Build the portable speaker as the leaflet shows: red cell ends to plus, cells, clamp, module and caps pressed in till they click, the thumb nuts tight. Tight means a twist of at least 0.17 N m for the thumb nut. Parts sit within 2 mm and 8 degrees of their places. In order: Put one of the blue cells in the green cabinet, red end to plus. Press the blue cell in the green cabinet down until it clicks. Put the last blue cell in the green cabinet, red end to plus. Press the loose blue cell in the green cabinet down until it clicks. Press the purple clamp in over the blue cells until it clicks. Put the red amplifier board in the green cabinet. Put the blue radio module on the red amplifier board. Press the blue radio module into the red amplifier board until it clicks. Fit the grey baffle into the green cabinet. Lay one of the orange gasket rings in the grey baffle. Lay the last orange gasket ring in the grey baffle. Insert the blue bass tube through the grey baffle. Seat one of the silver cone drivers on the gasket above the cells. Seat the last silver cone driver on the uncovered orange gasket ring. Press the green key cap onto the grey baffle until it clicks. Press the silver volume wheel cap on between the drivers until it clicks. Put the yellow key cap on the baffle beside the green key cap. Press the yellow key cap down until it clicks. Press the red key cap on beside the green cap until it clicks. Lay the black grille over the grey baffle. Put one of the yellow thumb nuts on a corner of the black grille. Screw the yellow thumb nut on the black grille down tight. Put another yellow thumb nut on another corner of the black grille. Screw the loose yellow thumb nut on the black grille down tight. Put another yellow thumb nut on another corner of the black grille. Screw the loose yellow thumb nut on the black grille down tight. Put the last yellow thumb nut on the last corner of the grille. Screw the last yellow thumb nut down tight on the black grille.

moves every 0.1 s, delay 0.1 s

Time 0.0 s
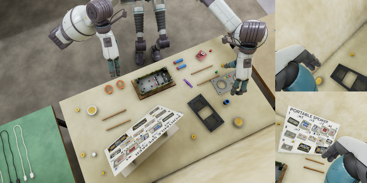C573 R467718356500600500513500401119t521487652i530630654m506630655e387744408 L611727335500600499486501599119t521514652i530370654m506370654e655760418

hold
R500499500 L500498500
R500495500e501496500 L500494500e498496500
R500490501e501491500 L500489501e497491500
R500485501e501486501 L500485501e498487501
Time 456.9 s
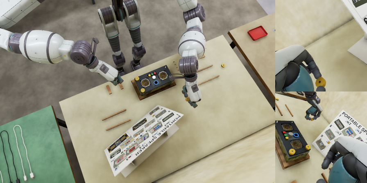C573 R460750343500600499585500447015t524534633i526583635m509555592e325686378 L568778327500600498446502584009t524463633i526423636m509445581e583758456

L482492529501490500500
L482492529502490500500
L482491529502490500500
L482491528501490500500e491507506
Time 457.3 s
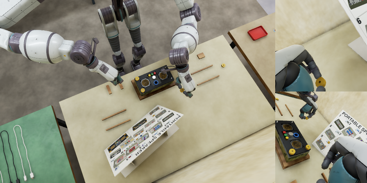C573 R460750343500600499585500447015t524534633i526583635m509555592e325686378 L561774338500600499436501577009t524463633i526423636m509445581e580762460

L482492529501490500500e491507506
L482492529501491499500e489508506
L481495529501492500500e488509506
L483501526501492500500e488508508
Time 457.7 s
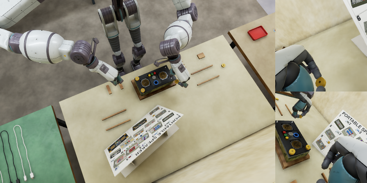C573 R460750343500600499585500447015t524534633i526583635m509555592e325686378 L553771350500600499426501567009t524463633i526423636m509445581e576766464

L486508522501492500500
L492512512501494500500
L497514504
L499508500501499500500
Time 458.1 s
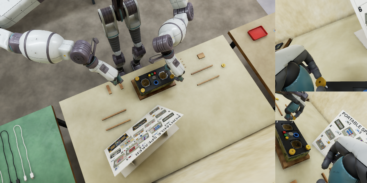C573 R460750343500600499585500447015t524534633i526583635m509555592e325686378 L548775358500600499420501560009t524463633i526423636m509445581e571769469

hold
hold
hold
L500501500
L500502499499500499500
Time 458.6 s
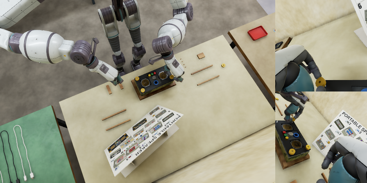C573 R460750343500600499585500447015t524534633i526583635m509555592e325686378 L548776358500600500419500559009t524463633i526423636m509445581e570770469

L500502500498500499500
L500502500498500499500
L500503500
L500503500
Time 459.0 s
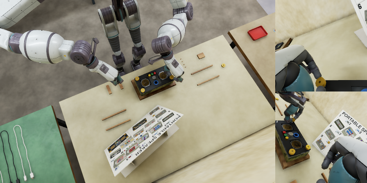C573 R460750343500600499585500447015t524534633i526583635m509555592e325686378 L548777358502600497419503559009t524463633i526423636m509445581e571770470

L500503500
L500504500
L500504500
L500503501
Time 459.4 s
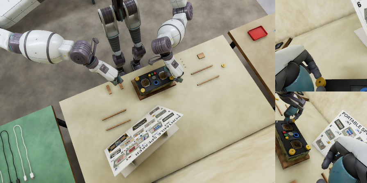C573 R460750343500600499585500447015t524534633i526583635m509555592e325686378 L548778358502600498419503559009t524463633i526423636m509445581e570770471

L500502500
L500502500
hold
L500501500
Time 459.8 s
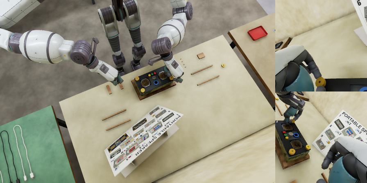C573 R460750343500600499585500447015t524534633i526583635m509555592e325686378 L548779358502600497419503559009t524463633i526423636m509445581e570770472

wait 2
Lt500496499m500500501
Lt500501500i500498500m500500502
Lt500503500i500495500m500500503
Lm500500503
L500500500m500500503
Lm500500503
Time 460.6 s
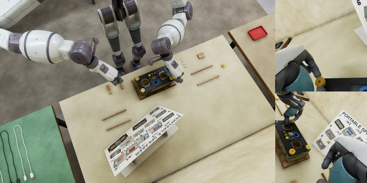C573 R460750343500600499585500447015t524534633i526583635m509555592e325686378 L548780358502600497419503559013t524465633i526419635m508445584e570770472

hold
Lt500499500i500502500m500500502
Lt500497499i500505499
Lt501494499i501508499m500500502
Lt499494499i501507499
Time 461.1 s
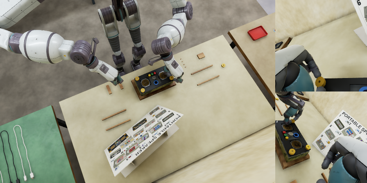C573 R460750343500600499585500447015t524534633i526583635m509555592e325686378 L548779358502600497419503559010t524463632i526422635m508445588e570770472

Lt499495499i501506499
Lt498495499i502505498
Lt497495499i504505498
Lt496494499i505506498
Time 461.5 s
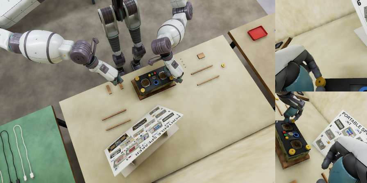C573 R460750343500600499585500447015t524534633i526583635m509555592e325686378 L548779358502600497419503559008t523462633i528423636m508445589e570770472

Lt495494498i505507498m500500501
Lt495493498i504508498
Lt495492499i503508498
Li502508498
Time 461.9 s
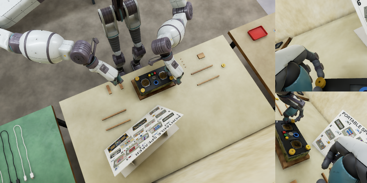C573 R460750343500600499585500447015t524534633i526583635m509555592e325686378 L548779357502600497419503559004t514459633i536425636m508445590e570770472

Lt496498500i502503499
Lt497501500i503500500
Lt495503500i503498500
Lt498504500i501497500
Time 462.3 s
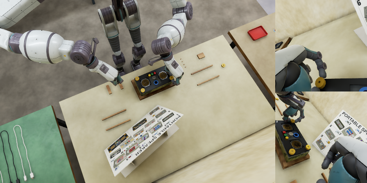C573 R460750343500600499585500447015t524534633i526583635m509555592e325686378 L548779358502600497419503559002t510458633i540426636m508445590e570770472

Lt504505500i496495500
Lt511505500i490494500
Lt514504500i488495500
Li490498499
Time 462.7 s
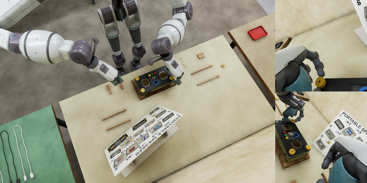C573 R460750343500600499585500447015t524534633i526583635m509555592e325686378 L548779358502600497419503559011t516464633i534420636m508445590e570770472

Lt506499499i495502499
Lt502496499i498506499
Lt501493499i500508499
Lt499494499i501506499
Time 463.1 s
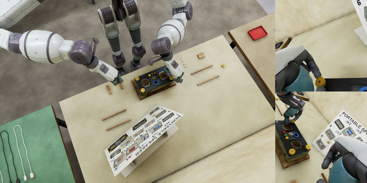C573 R460750343500600499585500447015t524534633i526583635m509555592e325686378 L548779358502600497419503559009t524463633i526422636m508445590e570770472

Li502505498
Lt497495499i503505498
Lt496495499i504506498
Lt495494498i505507498
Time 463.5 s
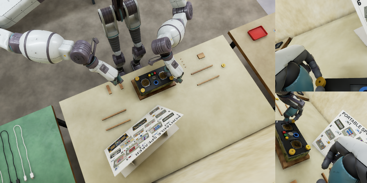C573 R460750343500600499585500447015t524534633i526583635m509555592e325686378 L548779358502600497419503559008t521462633i529423636m508445590e570770472

Lt495493498i505507498
Lt496492499i504508498
Lt497492499i503508498
hold
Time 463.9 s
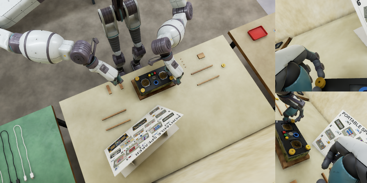C573 R460750343500600499585500447015t524534633i526583635m509555592e325686378 L548779357502600497419503559003t514459633i536426636m508445590e570770472

Lt497500500i502501500
Lt495503500i503498500
Lt496504500i503497499
Lt501505500i499496499
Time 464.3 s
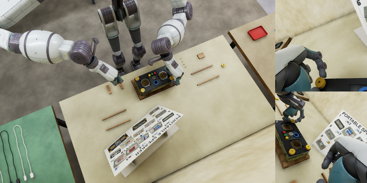C573 R460750343500600499585500447015t524534633i526583635m509555592e325686378 L548780358502600498419503559004t508460633i541425636m508445590e570770472

Lt509505500i493494500
L500500500t514505500i488494500
Lt512503500i488496500
Lt507500499i492501499
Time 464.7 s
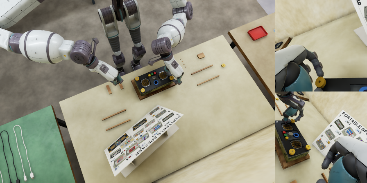C573 R460750343500600499585500447015t524534633i526583635m509555592e325686378 L548780358502600497419503559013t520465633i532419636m508445590e570770472

Lt503497499i497505499
Lt501494499i500508499
Lt500494499i501507499
Lt499495499
Lt498495499i503505499
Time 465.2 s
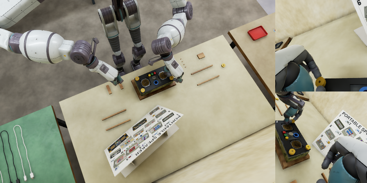C573 R460750343500600499585500447015t524534633i526583635m509555592e325686378 L548779358502600497419503559009t524463633i526423635m508445590e570770472

Lt497495499i504506499
Lt495494499i505506498
Lt495493499i505507498
Lt495493499i504508498
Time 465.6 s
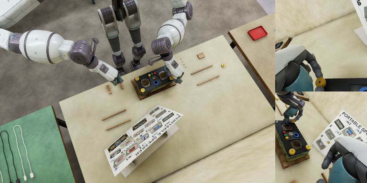C573 R460750343500600499585500447015t524534633i526583635m509555592e325686378 L548779358502600497419503559007t519461633i532423636m508445590e570770472

Lt496493499i503508498
Lt497493499i501508498
Lt497498500i502503499
Lt496502500i503500499
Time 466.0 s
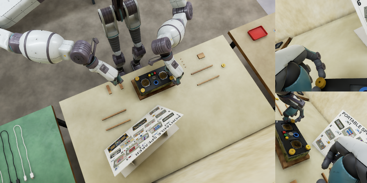C573 R460750343500600499585500447015t524534633i526583635m509555592e325686378 L548779357502600497419503559001t512457633i538427636m508445590e570770472

Lt496503500i503498500
Lt499505500i500497500
Lt506505500i495494500
Lt512505500i489494500
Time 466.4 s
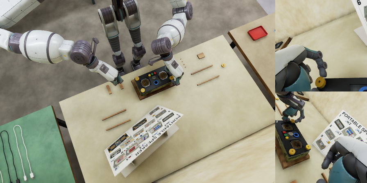C573 R460750343500600499585500447015t524534633i526583635m509555592e325686378 L548780358502600497419503559006t509461633i540424636m508445590e570770472

Lt514504500i488495500
Lt509501499i491499499
Lt505498499i496503499
Lt502495499i499507499
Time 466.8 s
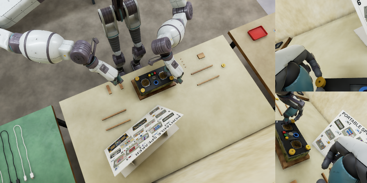C573 R460750343500600499585500447015t524534633i526583635m509555592e325686378 L548780358502600497419503559013t523465633i528419636m508445590e570770472

Lt501494499i500508499
Lt499495499i501506499
Lt498495499i502505498
Lt497495499i504505498
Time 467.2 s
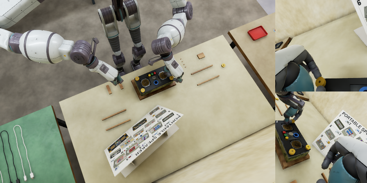C573 R460750343500600499585500447015t524534633i526583635m509555592e325686378 L548779358502600497419503559009t524463633i526423636m508445590e570770472

Lt496494499i505506498
Lt495494498i505507498
Lt495493498i504507498
Lt496492499i503508498
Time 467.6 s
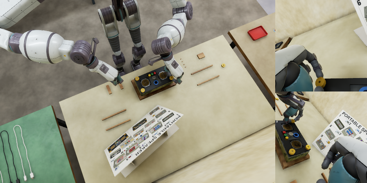C573 R460750343500600499585500447015t524534633i526583635m509555592e325686378 L548779358502600497419503559006t518461633i533424636m508445590e570770472

Lt497492499i502508498
Lt498493499
Lt496500500i502501500
Lt495503500i503498500
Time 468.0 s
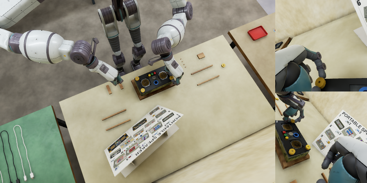C573 R460750343500600499585500447015t524534633i526583635m509555592e325686378 L548779357502600497419503559001t512457633i539427636m508445590e570770472

Lt497504500i502497500
Lt503505500i498495500
Lt510505500i492494500
Lt514505500i488494500
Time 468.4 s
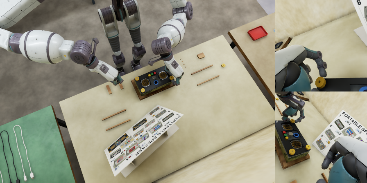C573 R460750343500600499585500447015t524534633i526583635m509555592e325686378 L548780358502600497419503559006t509461633i540424636m508445590e570770472

Lt511503499i489497499
Lt506500500i493501499
Lt503496499i498506498
Lt501494499i500508499
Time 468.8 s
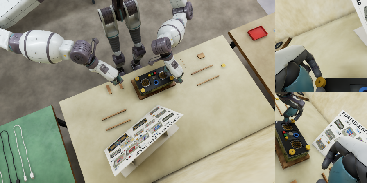C573 R460750343500600499585500447015t524534633i526583635m509555592e325686378 L548780358502600497419503559013t523465632i527419635m508445590e570770472

Lt500494499i501507499
Lt499495499
Lt498495499i503505498
Lt496494498i504506498
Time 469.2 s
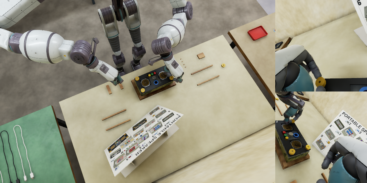C573 R460750343500600499585500447015t524534633i526583635m509555592e325686378 L548779358502600497419503559008t523463633i527423636m508445590e570770472

Lt495494498i505506498
Lt495493498i505507498
Lt495493499i504508498
Lt497492499i503508498
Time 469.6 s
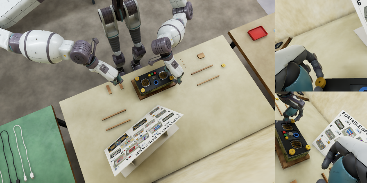C573 R460750343500600499585500447015t524534633i526583635m509555592e325686378 L548779358502600497419503559006t517461633i533424636m508445590e570770472

Lt498493499
Lt497499500i502502500
Lt496502500i504499500
Lt496503500i504498499
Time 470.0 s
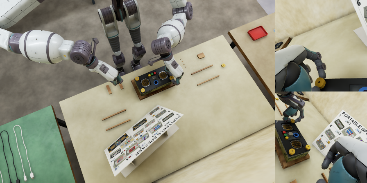C573 R460750343500600499585500447015t524534633i526583635m509555592e325686378 L548779357502600497419503559002t511458633i539427636m508445590e570770472

Lt500505500i500496499
Lt507505500i493494500
Lt512505500i488494500
Lt513504500i488495500
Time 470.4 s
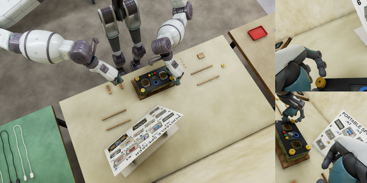C573 R460750343500600499585500447015t524534633i526583635m509555592e325686378 L548780358502600497419503559008t511462633i539422635m508445590e570770472

Lt508501500i492500500
Lt504497499i496504499
Lt502494499i500508499
Lt500494499i501507499
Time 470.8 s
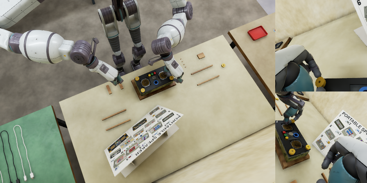C573 R460750343500600499585500447015t524534633i526583635m509555592e325686378 L548780358502600497419503559012t524465633i526420635m508445590e570770472

hold
Lt498495499i502505498
Lt497495498i503505498
Lt496494498i505506498
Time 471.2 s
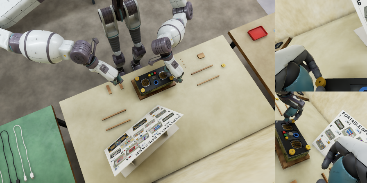C573 R460750343500600499585500447015t524534633i526583635m509555592e325686378 L548779358502600497419503559008t523462633i528423636m508445590e570770472

Lt495493498i505507498
Lt495493499i505508498
Lt496492499i503508498
Lt497492499i502508498
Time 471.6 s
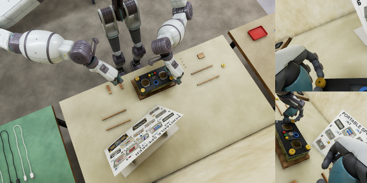C573 R460750343500600499585500447015t524534633i526583635m509555592e325686378 L548779358502600497419503559004t515460633i536425636m508445590e570770472

Lt497498500i502503500
Lt496501500i502500499
Lt496503500i503498499
Lt498504500i501497499
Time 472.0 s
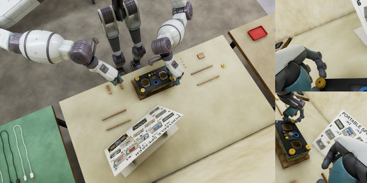C573 R460750343500600499585500447015t524534633i526583635m509555592e325686378 L548779358502600497419503559002t511458633i540427636m508445590e570770472

Lt504505500i496495500
Lt511505500i490494500
Lt514504500i488495500
Lt511502500i491498500
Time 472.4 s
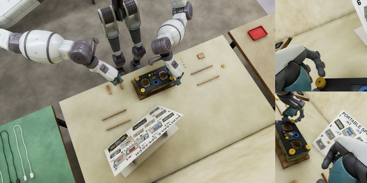C573 R460750343500600499585500447015t524534633i526583635m509555592e325686378 L548780358502600497419503559011t516464633i534420635m508445590e570770472

Lt506499500i495502500
Lt502495499i498506499
Lt501493499i500508499
Lt499494499
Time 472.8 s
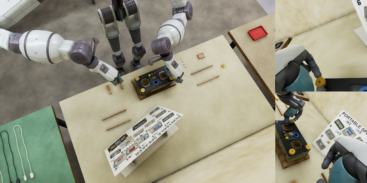C573 R460750343500600499585500447015t524534633i526583635m509555592e325686378 L548780358502600497419503559010t524463633i527422635m508445590e570770472

Lt498495499i502505499
Lt497495498i503505498
Lt496494498i504506498
Lt495494498i504507498
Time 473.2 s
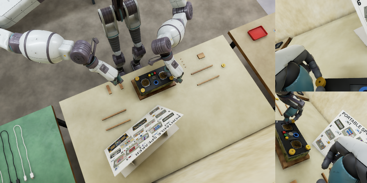C573 R460750343500600499585500447015t524534633i526583635m509555592e325686378 L548779358502600497419503559008t522462633i529423636m508445590e570770472

Lt495493498i505507498
Lt496492498i504507498
Lt497492499i503507498
Lt498493499i501507498
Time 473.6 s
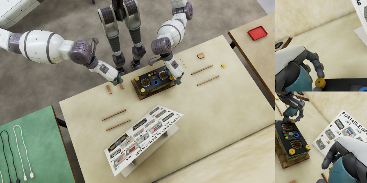C573 R460750343500600499585500447015t524534633i526583635m509555592e325686378 L548780357502600497419503559004t514459633i536426636m508445590e570770472

Lt496499500i502501500
Lt495502500i503498500
Lt496504500
Lt501505500i499496500
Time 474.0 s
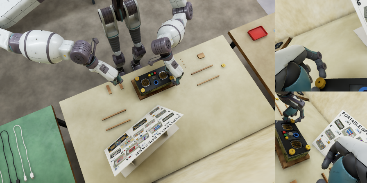C573 R460750343500600499585500447015t524534633i526583635m509555592e325686378 L548780358502600498419503559003t509459633i540426636m508445590e570770472

L500500500t509505500i493494500
Lt513505500i488494500
Lt513503500i489496500
Lt507500499i493501499
